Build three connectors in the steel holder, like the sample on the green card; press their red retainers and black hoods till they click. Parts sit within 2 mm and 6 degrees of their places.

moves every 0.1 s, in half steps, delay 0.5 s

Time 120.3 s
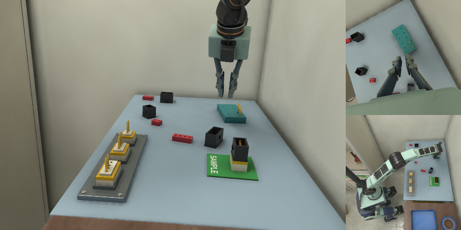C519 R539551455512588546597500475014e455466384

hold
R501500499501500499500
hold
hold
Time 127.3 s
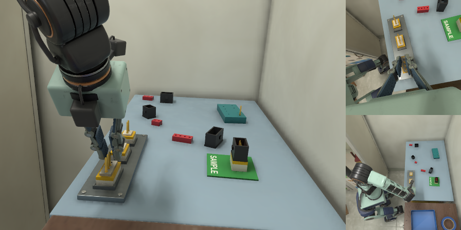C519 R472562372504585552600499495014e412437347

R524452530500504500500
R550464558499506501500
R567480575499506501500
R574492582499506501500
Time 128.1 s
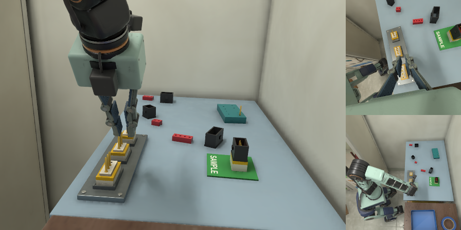C519 R479552380505586551600499492014e409435351

R577500587499508499500
R575500586499508499500
R577502587499508499500
R578500586500508497500
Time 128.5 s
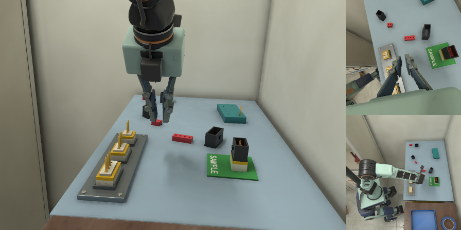C519 R496551399507586550599500488014e419438353

R579500587500508497500
R579500587499508499500
R578502589499508499500
R577502587499508499500
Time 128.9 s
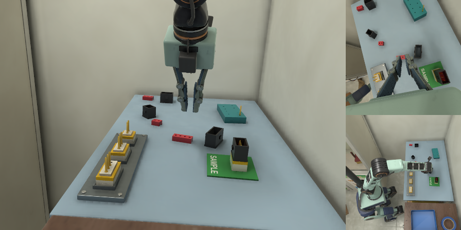C519 R512551419508587548598500483014e433444358

R578502586499506499500
R578506586499506499500
R569512575500508497500
R554518559500508497500
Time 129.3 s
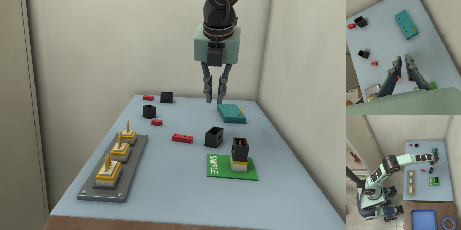C519 R529551438511588547597500477014e446454369

R538522538500506497500
R523526523500504497500
R511516508
hold
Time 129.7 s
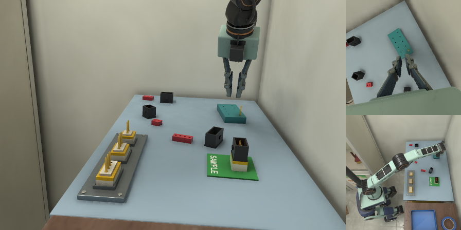C519 R545552457512589545596500473014e458471384

R501500499500502500500
hold
hold
R500514500
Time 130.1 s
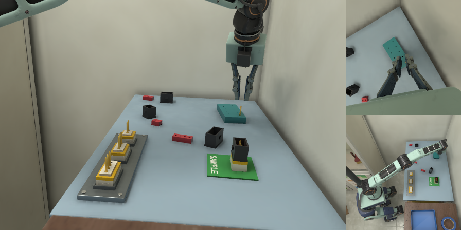C519 R551557464514589544595499470014e464485393

R500526500
R499534499
R500528500
R500522500
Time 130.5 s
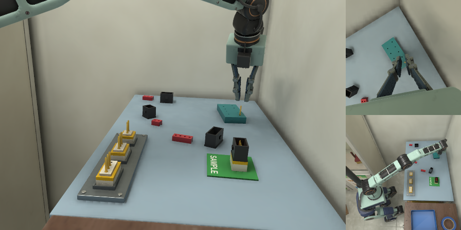C519 R552557464515589544595499469014e464486393

R500516500
R501508499
hold
R500500500
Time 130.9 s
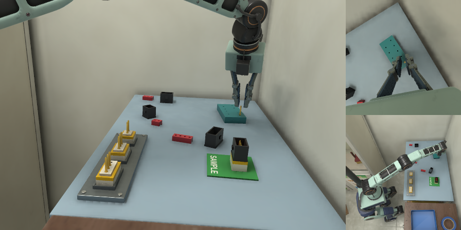C519 R552562464515589544595499469014e464487393

R500500500501500499486
hold
R500498500500500500500
R499500501
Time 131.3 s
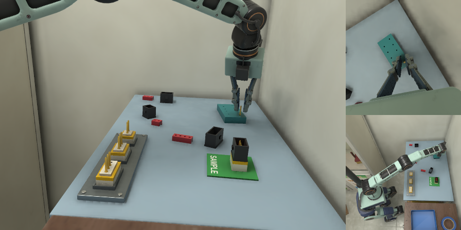C519 R552565464515589544595499469014e465488393

hold
hold
hold
hold
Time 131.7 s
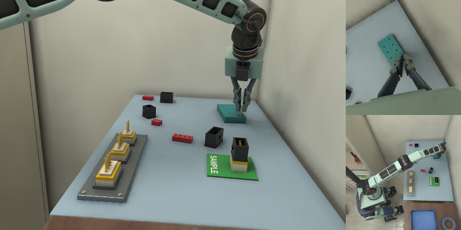C519 R552565464515588544595499469004e465487393

R499478499
R494458494500498500500
R476448473500496500500
R457452449500494500500
R438464429500492500500
R426482421499492501500
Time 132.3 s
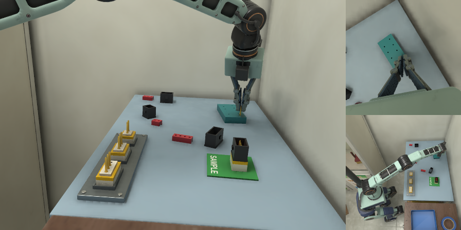C519 R552565464515589544595499469002e465487393

R422494417499494504500
R422498414499494504500
R422500414500492503500e448440448
R423500415500492503500
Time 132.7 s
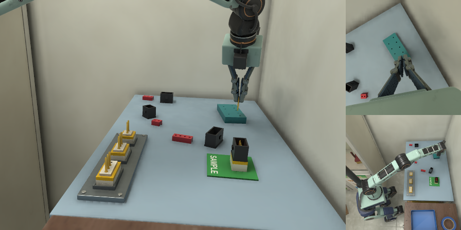C519 R547555459515588544596498471002e460475387

R423500415499492501500
R425502417499492501500
R422502414500492503500
R422500414499492504500
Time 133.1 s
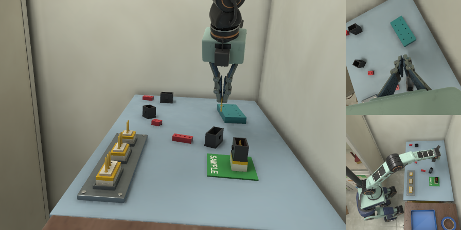C519 R531553441513588545597498475002e449457373

R423500418499492504500
R425500417499492501500
R423500415500492500500
R423500415500492503500
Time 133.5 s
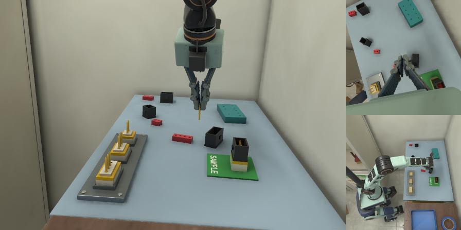C519 R515553423511588545598498480002e436446363

R425500417500494503500
R426502418500494503500
R435504427499492501500
R446508441499492501500
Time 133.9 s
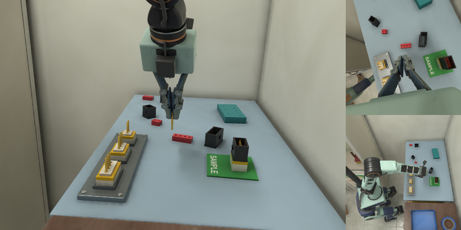C519 R498553404509589545599498485002e423439356

R462512456500494503500
R476514473500496503500
R490510487499496501500
R496504496
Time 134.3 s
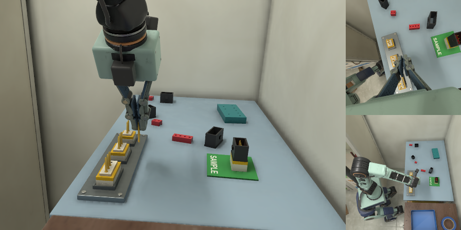C519 R481553386507589546599498490002e409435354

hold
hold
R500506500
R500512500
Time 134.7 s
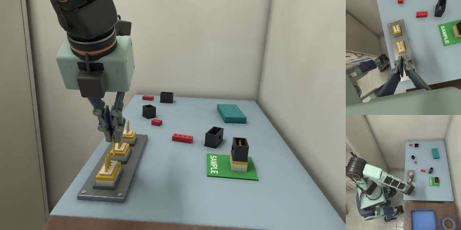C519 R472556376504589546600499494002e406434354

R500514500
R500512500
R500512500
R500514500
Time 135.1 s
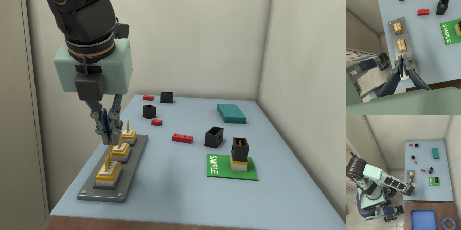C519 R472556375504589546600499495002e406434354

R501516499
R501516499
R500510500
hold
